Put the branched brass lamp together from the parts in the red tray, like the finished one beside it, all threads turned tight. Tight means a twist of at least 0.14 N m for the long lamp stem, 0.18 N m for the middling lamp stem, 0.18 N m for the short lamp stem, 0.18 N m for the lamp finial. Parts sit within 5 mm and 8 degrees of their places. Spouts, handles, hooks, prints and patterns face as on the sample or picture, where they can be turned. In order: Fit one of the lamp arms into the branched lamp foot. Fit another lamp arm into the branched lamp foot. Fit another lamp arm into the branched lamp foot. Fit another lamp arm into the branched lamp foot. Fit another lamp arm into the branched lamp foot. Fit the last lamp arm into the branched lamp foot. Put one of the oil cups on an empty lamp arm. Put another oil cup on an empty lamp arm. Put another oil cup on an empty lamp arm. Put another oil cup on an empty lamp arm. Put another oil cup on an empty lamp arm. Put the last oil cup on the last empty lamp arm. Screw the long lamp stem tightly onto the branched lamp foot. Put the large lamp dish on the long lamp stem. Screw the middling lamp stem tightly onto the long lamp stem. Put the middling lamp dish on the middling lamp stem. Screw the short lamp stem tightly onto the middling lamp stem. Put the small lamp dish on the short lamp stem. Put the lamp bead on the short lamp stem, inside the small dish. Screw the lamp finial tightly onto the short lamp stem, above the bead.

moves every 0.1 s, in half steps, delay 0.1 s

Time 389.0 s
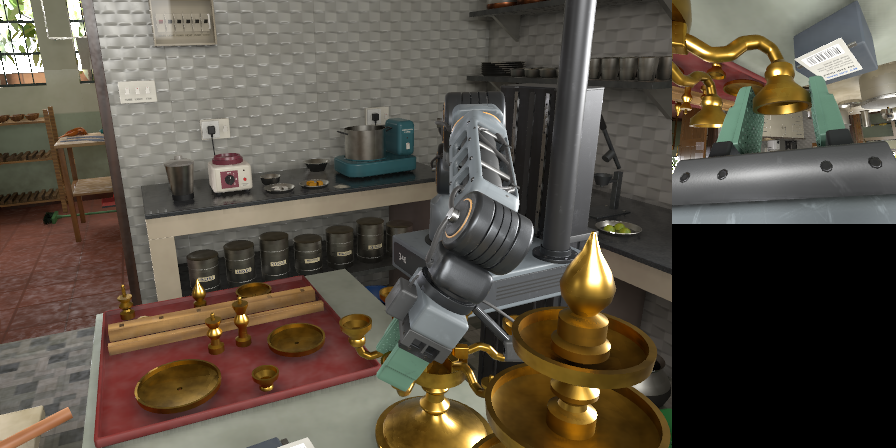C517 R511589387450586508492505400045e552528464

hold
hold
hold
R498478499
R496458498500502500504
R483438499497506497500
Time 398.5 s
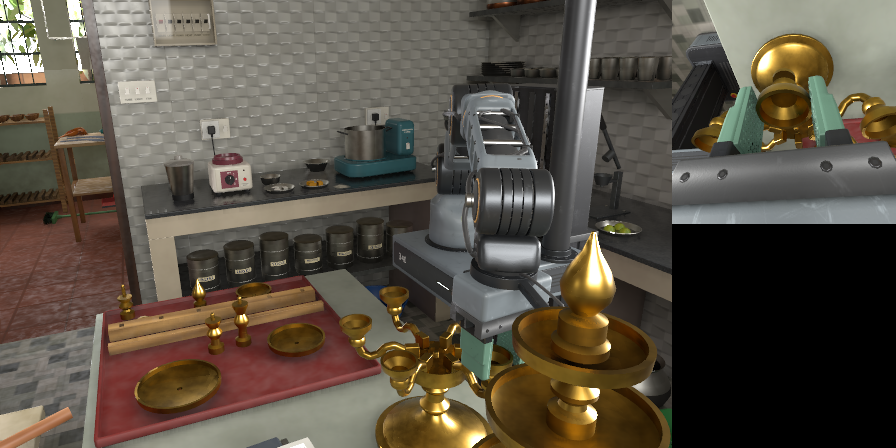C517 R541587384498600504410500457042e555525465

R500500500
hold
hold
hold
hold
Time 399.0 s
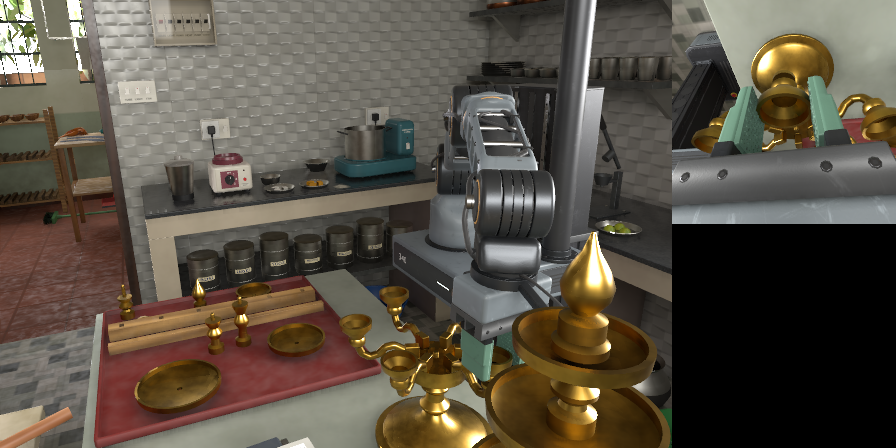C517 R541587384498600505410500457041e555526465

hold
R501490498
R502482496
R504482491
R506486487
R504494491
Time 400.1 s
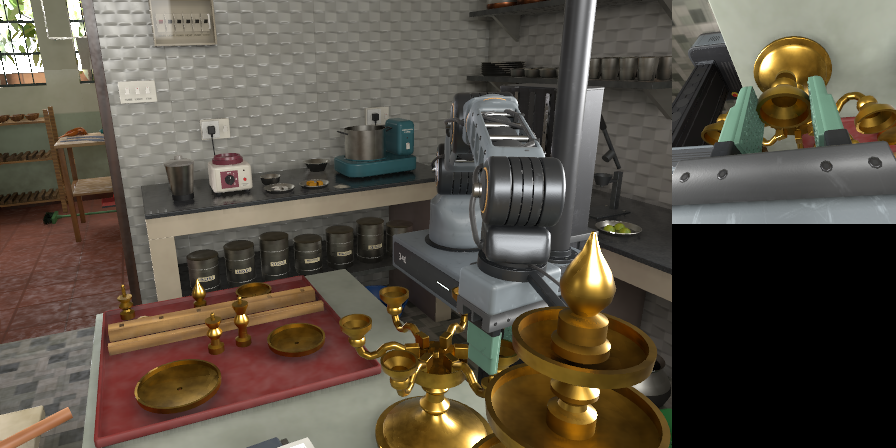C517 R542584382498600505410500457041e555528463

R495502511511500505500
R495504511514500504500
R497506507509500504500
R498508504504500502500
R499510502
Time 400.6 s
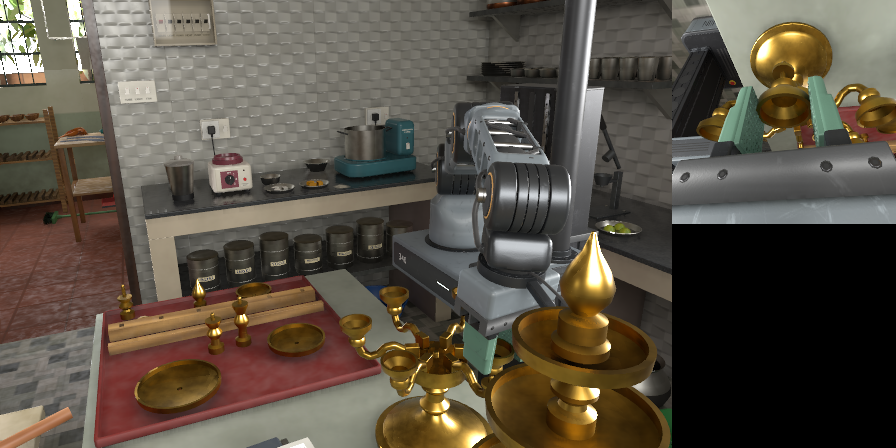C517 R541585384495599513410501457041e555532462

R499510502
R499508502
R500506500
R500508500
R500510500
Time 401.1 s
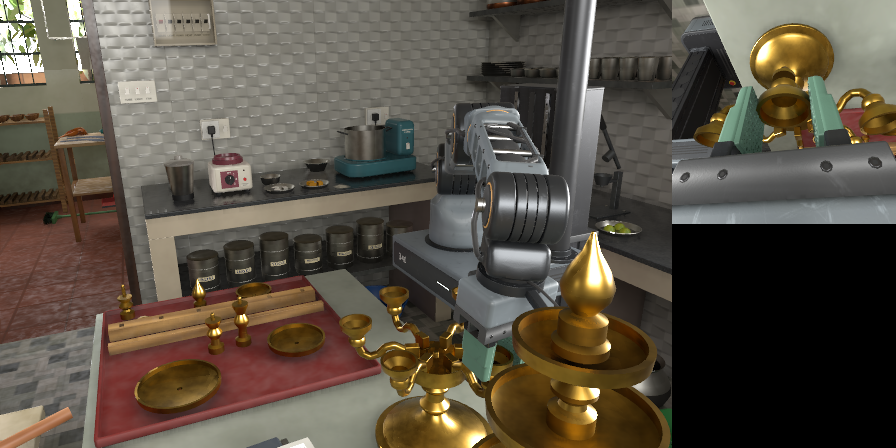C517 R541587384495599513410501457041e555532461

R499510502
R499508502
hold
hold
R500500500
hold
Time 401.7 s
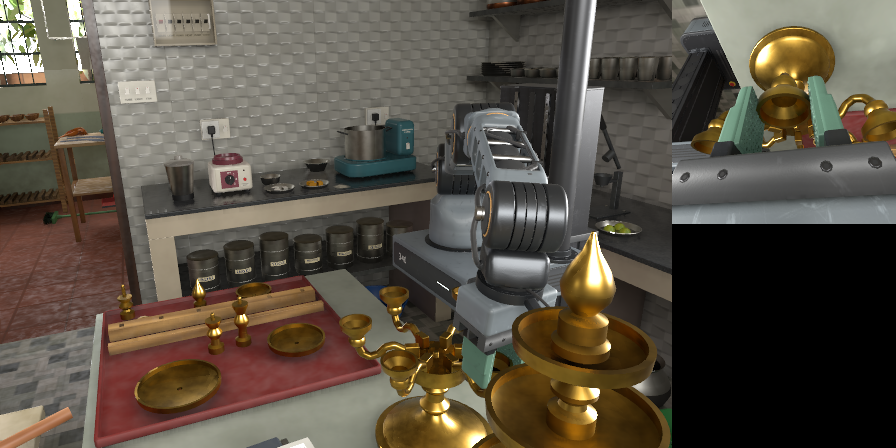C517 R541589384495599513410501457041e555532461

R500500500500500500512
hold
hold
hold
hold
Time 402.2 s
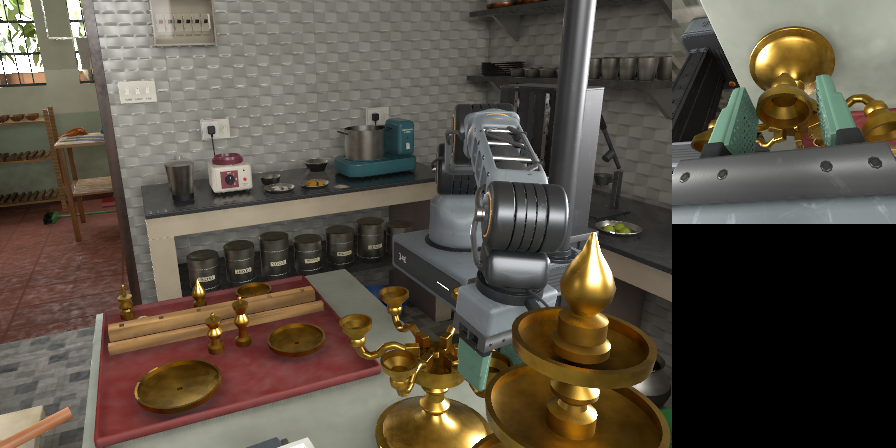C517 R541590384495599513410501457053e555533461

hold
R499480502
R498460506
R484446522500494500500
R468448543499486497489
R446462566498476495500
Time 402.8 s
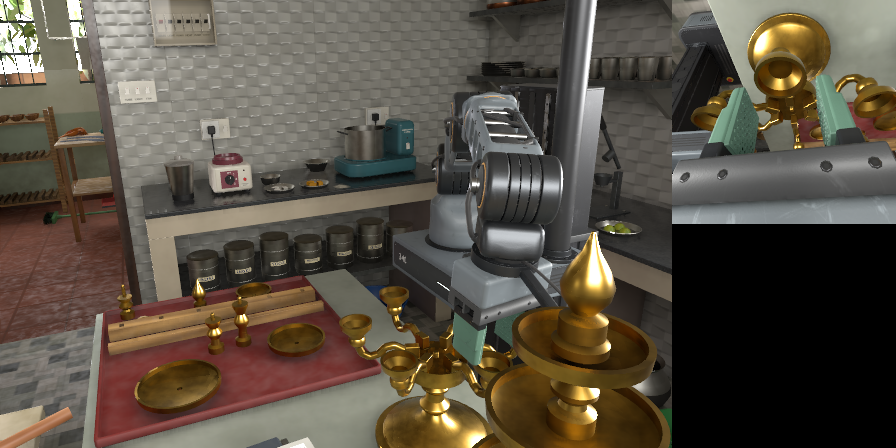C517 R539581387495599512411501454053e555528463

R427480584498468495500
R416494588500466496500
R417498586500466496500
R417500586500464496500
R416502588500464496500
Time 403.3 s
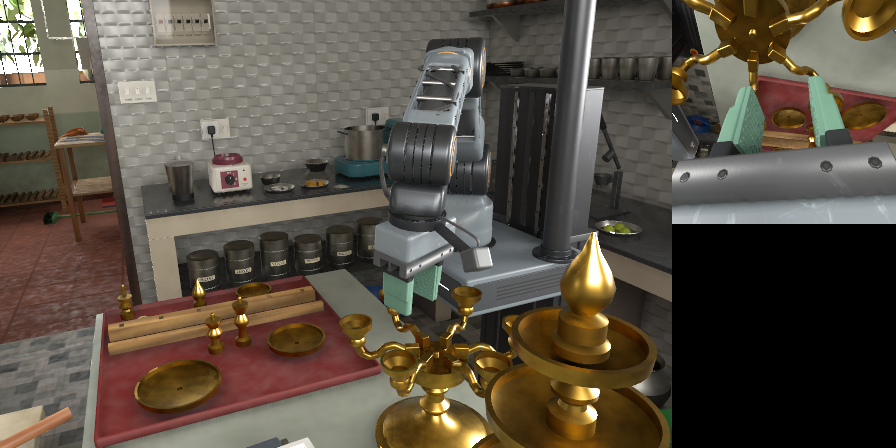C517 R515577411496600509431504427042e546505483

R415504586498464495500
R416504584498464495500
R415506586499464497500
R415506586499464497500
R416508584497464497500
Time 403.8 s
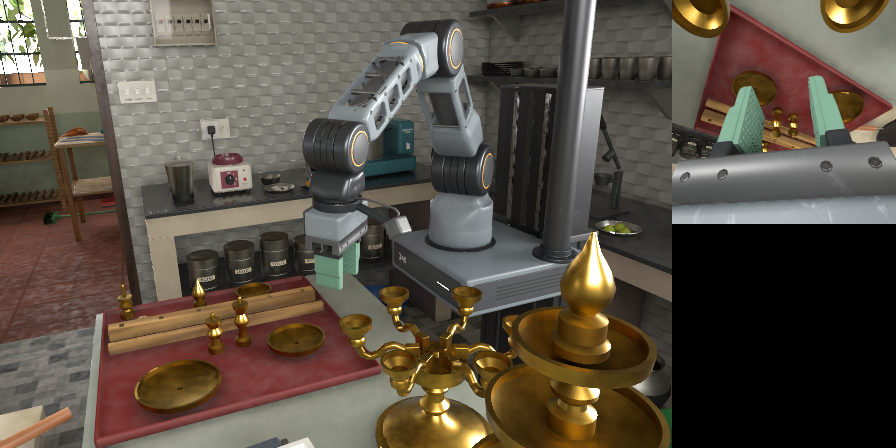C517 R494579432498600506457505410042e540500493

R416510584497464497500
R418514584499464497500
R416518584498464499500
R416524584496464498500
R419530583497466497500
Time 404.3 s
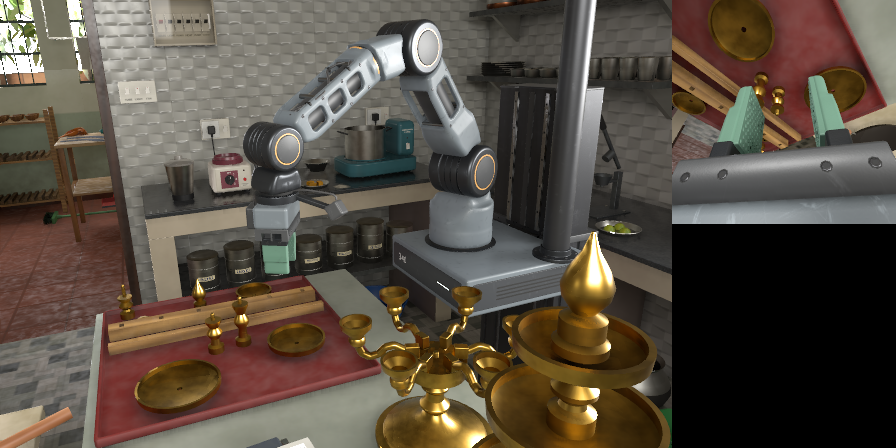C517 R471583454499600503489502401042e531499503

R422538580498466499500
R427550573498468499500
R442562558498474499500
R458570541497482501500
R481560520
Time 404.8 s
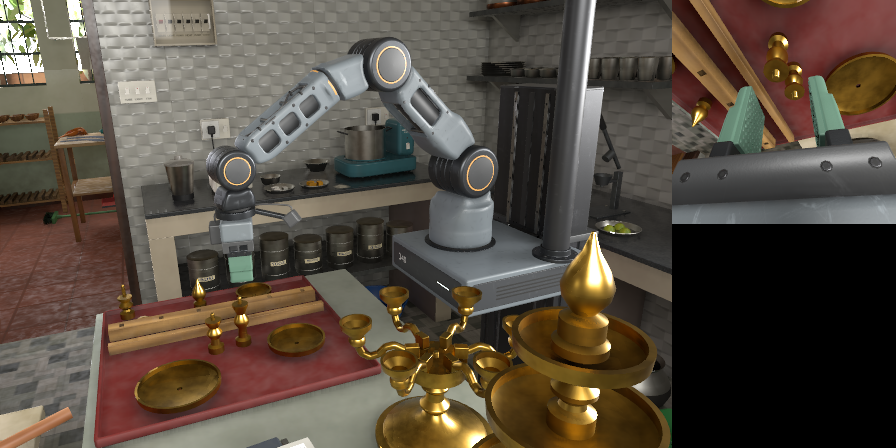C517 R451596473501600500517500401042e518505508

R495542507
R500522500502500501500
hold
hold
hold
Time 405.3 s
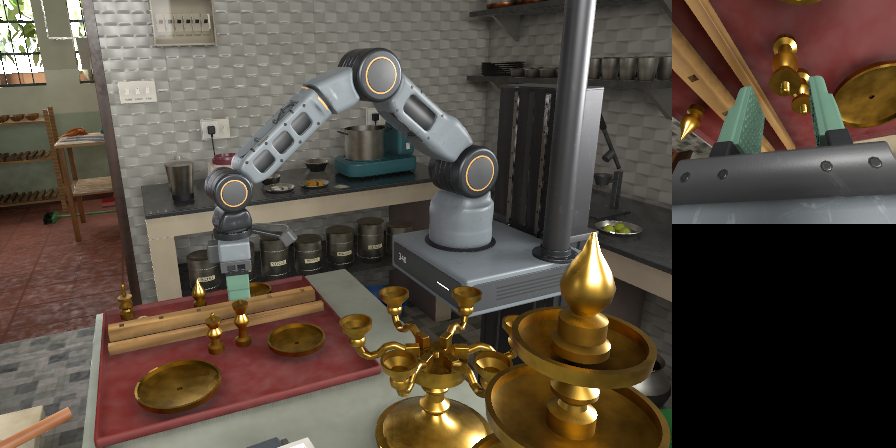C517 R449604475500600500519500402042e514510507

hold
R501520498498498499500
R502542496
R501556498
R500556500499500502500
R500546500
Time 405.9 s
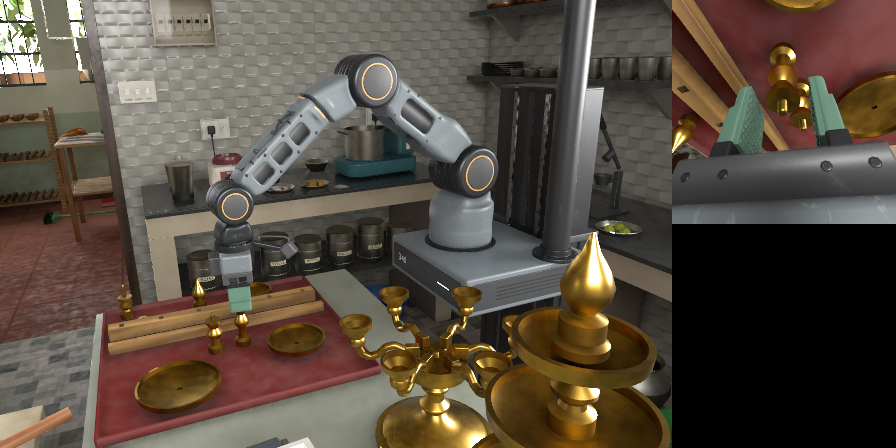C517 R450611474501600500520499402042e511513506

R500532500
R500514500
hold
hold
R500500500500500500460
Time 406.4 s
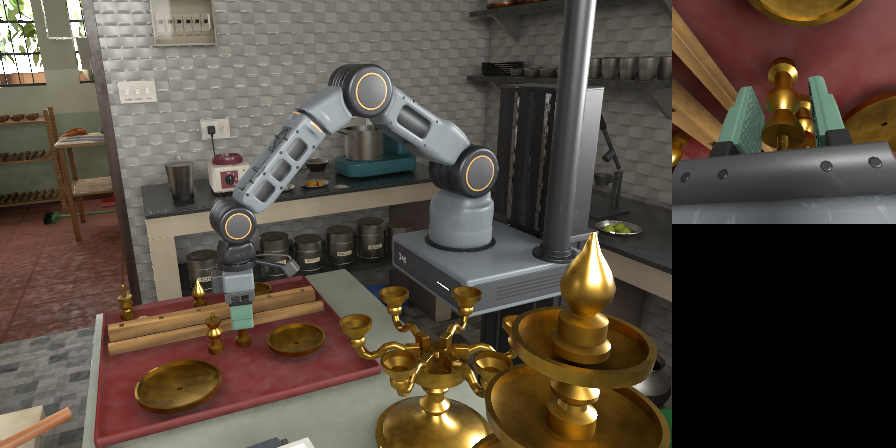C517 R450619474500600499520499402042e509517505

R500500500500500500460
R500500500500500500460
R500500500500500500460
hold
hold
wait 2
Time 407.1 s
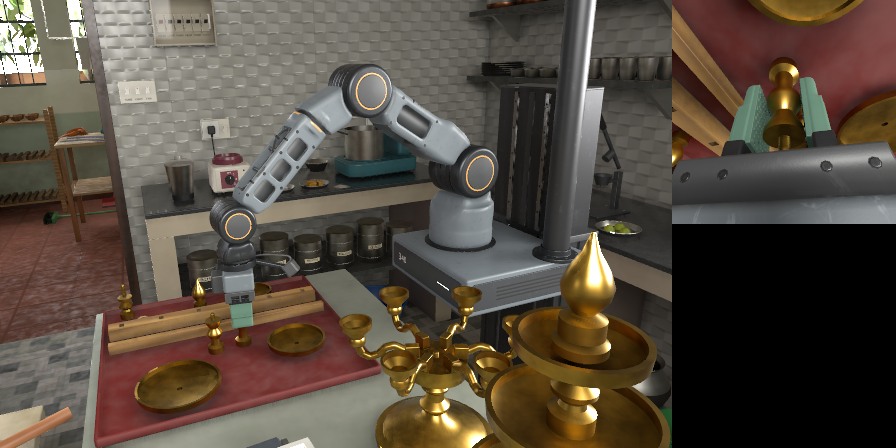C517 R450619474500600499520499402029e509517505

R500480500
R501456498
R504424495500498500500
R511400490
R522390479500494500500
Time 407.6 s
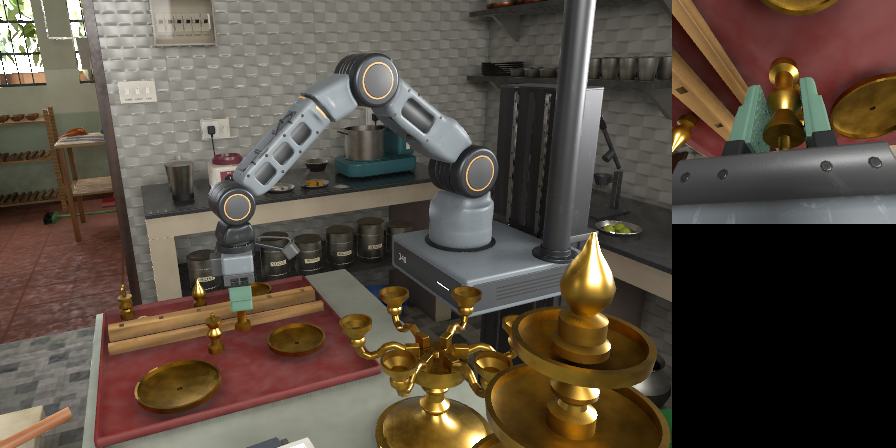C517 R450607474500600499521499402029e512512506

R537390470500490500500
R550398459500486500500
R563408449501482498500
R574424438501478498500
R581436433500476500500
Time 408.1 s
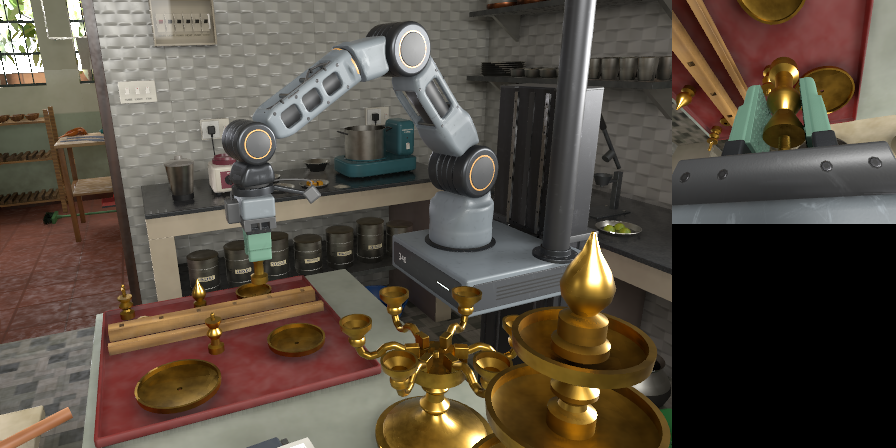C517 R464580463500600500533500405029e527499508

R588450427500476500500
R591460424500476500500
R592470422500474500500
R594476423501474498500
R594482423499474497500
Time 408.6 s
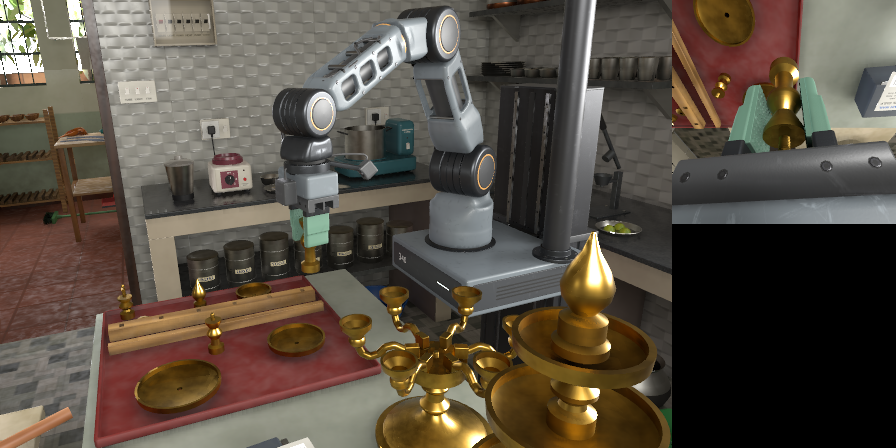C517 R489569444500600500554500416029e540493505

R595486421498474499500
R596490419500472500500
R595496421500474500500
R595508421500474500500
R591518424498474499500
